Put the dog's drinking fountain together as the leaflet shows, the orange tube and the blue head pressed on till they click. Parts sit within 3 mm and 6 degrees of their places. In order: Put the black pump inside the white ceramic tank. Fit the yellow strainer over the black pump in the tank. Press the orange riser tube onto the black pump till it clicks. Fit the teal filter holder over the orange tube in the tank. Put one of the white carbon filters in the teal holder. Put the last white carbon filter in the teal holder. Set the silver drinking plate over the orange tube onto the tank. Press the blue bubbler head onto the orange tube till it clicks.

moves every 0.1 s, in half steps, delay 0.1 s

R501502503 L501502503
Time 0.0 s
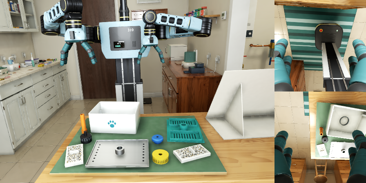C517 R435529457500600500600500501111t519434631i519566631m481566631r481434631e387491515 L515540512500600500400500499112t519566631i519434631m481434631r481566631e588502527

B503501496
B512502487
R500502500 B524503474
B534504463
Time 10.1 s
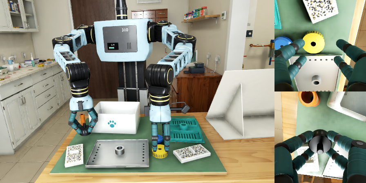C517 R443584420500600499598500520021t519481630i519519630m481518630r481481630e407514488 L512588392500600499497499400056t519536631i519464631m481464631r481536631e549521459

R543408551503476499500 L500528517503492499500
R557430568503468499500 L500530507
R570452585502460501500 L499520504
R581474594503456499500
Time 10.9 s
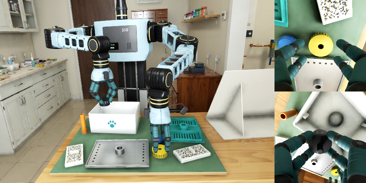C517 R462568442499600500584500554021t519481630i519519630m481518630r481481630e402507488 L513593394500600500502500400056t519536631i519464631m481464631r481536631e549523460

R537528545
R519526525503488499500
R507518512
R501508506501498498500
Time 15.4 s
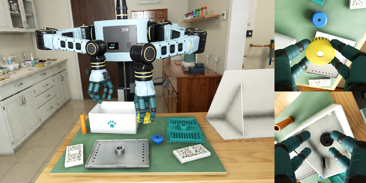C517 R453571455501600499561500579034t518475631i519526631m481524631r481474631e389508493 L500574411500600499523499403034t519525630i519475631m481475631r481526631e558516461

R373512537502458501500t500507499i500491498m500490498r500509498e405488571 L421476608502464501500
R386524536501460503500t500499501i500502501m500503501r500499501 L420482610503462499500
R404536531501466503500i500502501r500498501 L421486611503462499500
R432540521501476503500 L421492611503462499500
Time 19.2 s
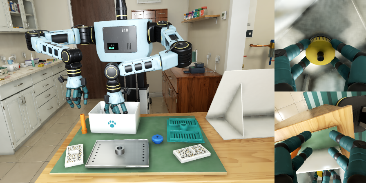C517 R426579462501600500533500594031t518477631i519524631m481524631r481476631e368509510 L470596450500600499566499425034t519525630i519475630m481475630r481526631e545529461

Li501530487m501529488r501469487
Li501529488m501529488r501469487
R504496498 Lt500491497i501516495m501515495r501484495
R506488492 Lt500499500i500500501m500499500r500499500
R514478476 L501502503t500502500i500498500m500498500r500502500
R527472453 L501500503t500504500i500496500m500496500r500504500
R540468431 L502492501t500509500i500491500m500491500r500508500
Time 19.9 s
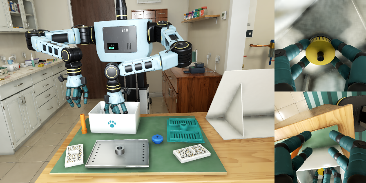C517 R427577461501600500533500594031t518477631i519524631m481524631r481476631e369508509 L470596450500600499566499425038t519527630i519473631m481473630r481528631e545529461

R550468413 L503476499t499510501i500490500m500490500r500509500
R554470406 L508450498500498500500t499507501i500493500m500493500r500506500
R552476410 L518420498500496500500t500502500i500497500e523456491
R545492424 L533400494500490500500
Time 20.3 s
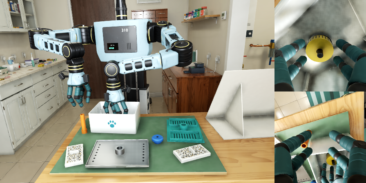C517 R435572446501600501533499594031t518477631i519524631m481524631r481476631e382507497 L471591450500600499566499425057t518537631i519464631m481464631r481536631e546526460

R533514445 L556394490500484500500t500499500
R520530468 L579408484500478500500t500489500i500512500m500512500r500488500
R510536485 L603430476500472500500t500488500
R503532495 L621458472503466499500t500488500i500512500m500512500r500488500
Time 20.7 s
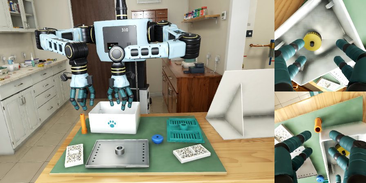C517 R440573436501600501533499594031t518477631i519524631m481524631r481476631e390509493 L480574448500600498573499432047t519531631i519468631m481468631r481532631e558518462

L634484471503464499500t500497499i500505499m500504499r500496499
L638504469503462499500t500491498i500515496m500514497r500485496
L641520468501462498500t500497500i500505499m500504500r500495499
L639528467501460498500t500490498i500515496m500515496r500485496
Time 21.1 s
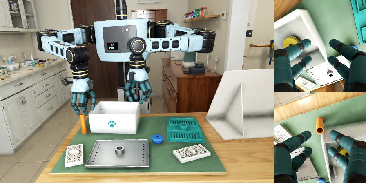C517 R441576436501600500533500594031t518477631i519524631m481524631r481476631e390510493 L499571443499600499584500446029t519523630i519478630m481477630r481523630e572516468

L635536469501462498500t500502502i500495502m500497502r500504502
L634542468501462498500t500503501
L631548468501462498500r500508503
L621556472498466499500i500496501m500496501
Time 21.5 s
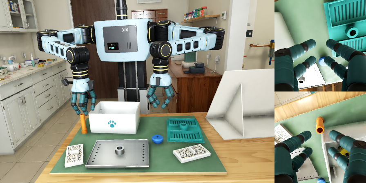C517 R441576436501600500533500594031t518477631i519524631m481524631r481476631e390510493 L522576437499600500594501465021t519520631i519482630m481482630r481517630e586514480

L603564476498470499500
L573566485498480499500
R498502503 L543560493498488499500
L518544498
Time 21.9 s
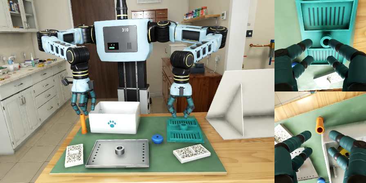C517 R441576436501600500533500594031t518477631i519524631m481524631r481476631e390510493 L541587433499600500599501483027t519522631i519478631m481478631r481521631e591514488

L504524501498498499500
hold
hold
hold
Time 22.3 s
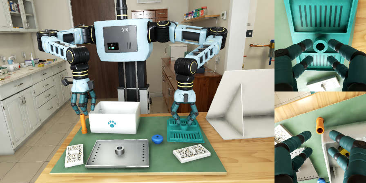C517 R441576436501600500533500594031t518477631i519524631m481524631r481476631e390510493 L542591432499600500599501485027t519522631i519478631m481478631r481521631e591515488

L499502502
hold
hold
R496502502
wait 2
R498500503
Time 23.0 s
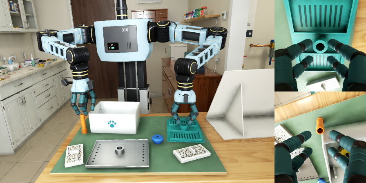C517 R441576436501600500533500594031t518477631i519524631m481524631r481476631e390510493 L542592432499600500599501485027t519522631i519478631m481478631r481521631e591515487

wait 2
R501520503
R501538503499500502500
R501552503
R499552502
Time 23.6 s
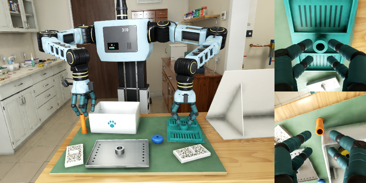C517 R441579436500600500533500594031t518477631i519524631m481524631r481476631e390511493 L542592432499600499599501485027t519522631i519478631m481478631r481521631e591515487

R498540503
R499528504500500500500t500506500i500495500m500494500r500505500
R498516503
R499510502t500506500i500495500r500505500
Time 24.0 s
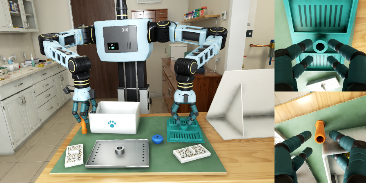C517 R441586436500600500533500594029t518477631i519523631m481523631r481477631e392514492 L542592432499600500599501485027t519522631i519478631m481478631r481521631e591515487

R499506502t500506500i500495500m500494500r500505500
Rt500506500i500495500m500494500r500505500
Rt500506500i500495500m500494500r500505500
Rt500501500i500499500m500499500r500505500
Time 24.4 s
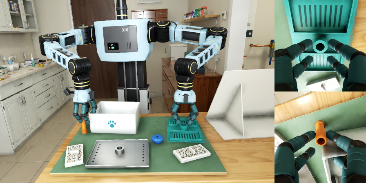C517 R441587436500600500533500594015t518485632i519517631m481516632r481483631e392515492 L542592432499600500599501485027t519522631i519478631m481478631r481521631e591515487

Rr500505500
Rt500508497i500490496m500489496r500508497
R499496502t500519491i500474487m500473486r500522488
R498482503t500527484i500462476m500461474r500533477
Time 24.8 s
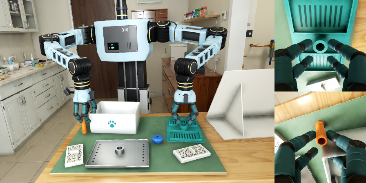C517 R441587436500600500533500594014t518487632i519517631m481516632r481489631e392515492 L542592432499600500599501485027t519522631i519478631m481478631r481521631e591515487

R497456501t500527485i500461475m500463475
R497422501t501525486m500466477r500525482
R501394503
R508376506i500462476m500467478r500524483
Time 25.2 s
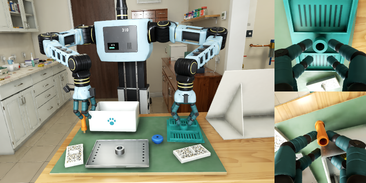C517 R441580436499600500533500594010t519490630i519516631m481511630r481496627e390510493 L542592432499600500599501485027t519522631i519478631m481478631r481521631e591515487

R522370510
R538380516501500498500t499524487m500466477r500522485
R561404525
R582432532504500498500
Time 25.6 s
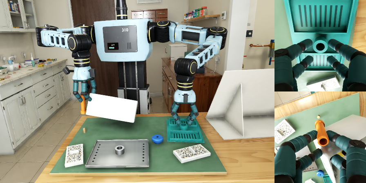C517 R445561437499600500533501594010t519490630i519516631m481512631r481497626e392502492 L542592432499600500599501485027t519522631i519478631m481478631r481521631e591515487

R601460540505500496500 L499500504
R615486548508500496500
R620508548
R610522544506498495500
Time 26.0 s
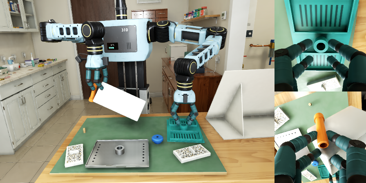C517 R460555443498600501533499594010t518490630i519516631m481511631r481495627e402500488 L542591432500600500599500485027t519522631i519478631m481478631r481521631e591515488

R586530537
R555534526
R529530518
R510516507t500523487m500468477r500526483
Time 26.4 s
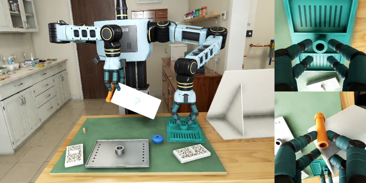C517 R473559448499600503532497595010t518490630i519516631m481510631r481494627e409502487 L543592432499600500599501485027t519522631i519478631m481478631r481521631e591515488

R499510504
hold
R499502504501502498500
hold
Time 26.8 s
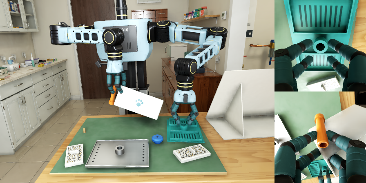C517 R474561448500600504532497595010t518490630i519516631m481510631r481494627e409503487 L542591432499600500599500485027t519522631i519478631m481478631r481521631e591515488

R504500505
hold
Ri500461475
hold
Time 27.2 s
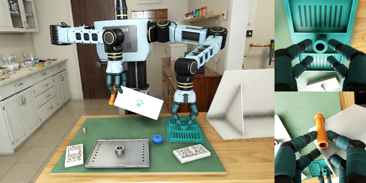C517 R475561448500600504533496594010t518490630i519516631m481510631r481494627e409503487 L542592432499600500599501485027t519522631i519478631m481478631r481521631e591515488

hold
R498500503
R493500500
R482500495
R472502488
R458504481
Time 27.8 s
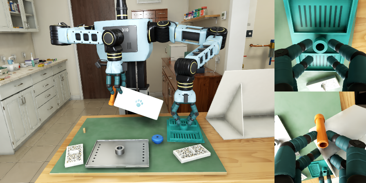C517 R474562448500600504532496595010t518490630i519516631m481510631r481494627e409504487 L543592432499600500599501485027t519522631i519478631m481478631r481521631e591515488

R447504475499500497500
R437510471499502494500
R433512471497502493500t500522488i500462476r500524484
R433520471497502491500
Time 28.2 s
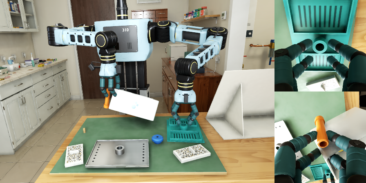C517 R467564444501600505532495595010t518490630i519516631m481510631r481495627e404505487 L543592432499600500599501485027t519522631i519478631m481478631r481521631e591515488

R434526472498502489500
R437534471497502486500
R440538474495500482500t500522489i500463476m500469478
R447544478494500481500
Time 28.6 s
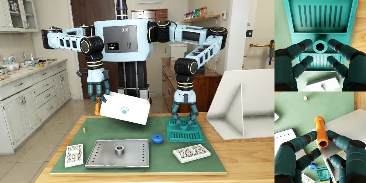C517 R456568439506600504532494594010t518489630i519516631m481510631r481495627e397508490 L542592432499600500599501485027t519522631i519478631m481478631r481521631e591515488

R454546483493500478500
R463546487493502478500
R471542490494502477500
R480536494495502479500t500522489i500464478m500470480r500524485
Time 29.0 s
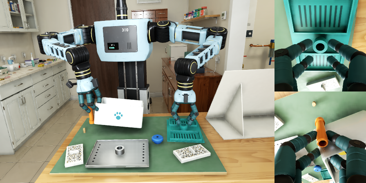C517 R449576435518598501531493595010t518489631i519516631m481510631r481494628e390513493 L542592432499600500599501485027t519522631i519478631m481478631r481521631e591515488

R485528497495502482500
R490520500496500488500
R494510501498500492500t500521489i500465478m500471480r500524484
Rt500521490i500465479m500472481
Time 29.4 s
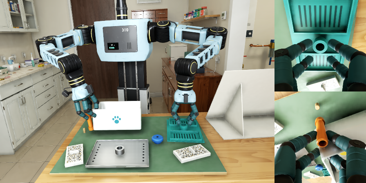C517 R446583434528596499531492595010t518489631i519516631m481510631r481494628e386519496 L542592432499600500599501485027t519522631i519478631m481478631r481521631e591515488

Rt500520490r500523485
hold
R499498504i500466480m500472482
Rm500473482
R498498503498502499500
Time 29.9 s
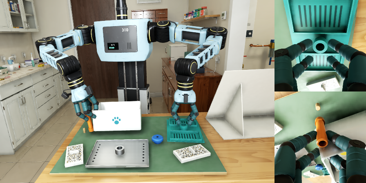C517 R446583434529596499530492595010t518489631i519516631m481510631r481494628e386519496 L542592432499600500599501485027t519522631i519478631m481478631r481521631e591515488

hold
hold
hold
R499498502501500503500
R500500500500500510500
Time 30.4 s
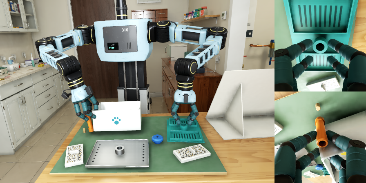C517 R446583434529596499531492595010t518489631i519516631m481510631r481494628e386519496 L542592432499600500599501485027t519522631i519478631m481478631r481521631e591515488

R499504497500500514500
R501506496500502517500
R502508494501502520500
R501508496501502520500i500465479m500473483r500524484
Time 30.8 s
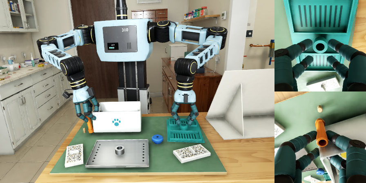C517 R446585433521598499532494595011t518489631i519516631m481509630r481494628e389518494 L542592432499600500599501485027t519522631i519478631m481478631r481521631e591515488

R499506497501500516500
R499504497499500512500
R498504499m500474483r500525482
hold
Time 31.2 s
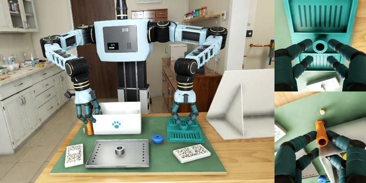C517 R446586432512599500532496595010t518489631i519516631m481509630r481494628e394517492 L542592432499600500599501485027t519522631i519478631m481478631r481521631e591515488

hold
hold
hold
R499504502t500516493i500473486m500479488r500520487
Rt500505498i500490497m500493497r500507497
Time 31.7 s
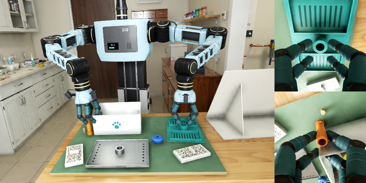C517 R446587432511599500532496595010t518489631i519516631m481509630r481494628e395517492 L542592432499600500599501485027t519522631i519478631m481478631r481521631e591515488

R499504502500500500500t500499500i500501500m500501500r500499500
Rt500497500i500503500m500503500r500497500
Rt500495500i500505500m500505500r500495500
Rt500488500i500511500m500514500r500485501
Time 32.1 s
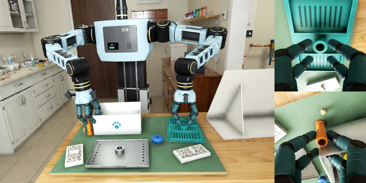C517 R446587431511599500532496595015t518487631i519518631m481511631r481492629e395517492 L542591432499600499599501485027t519522631i519478631m481478631r481521631e591515488

Rr500486502
R499500504t500494500i500503500m500509500
Rm500506501
Ri500497500m500504501
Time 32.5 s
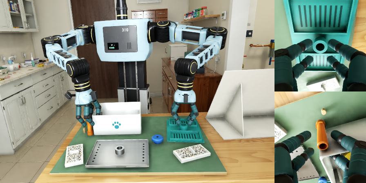C517 R447587431511599500532496595034t518476631i519527631m481523630r481478630e395517492 L542592432499600500599501485027t519522631i519478631m481478631r481521631e591515488

Rm500501501
Rr500499500
hold
hold
R498486503
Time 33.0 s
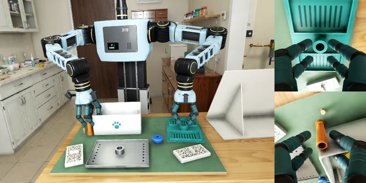C517 R447587431511599500532496595032t518476631i519524631m481524632r481477631e395517492 L542592432499600500599501485027t519522631i519478631m481478631r481521631e591515488

R498472503501500503500
R499454502500500507500
R498446503499498512500
R489448505500492514500
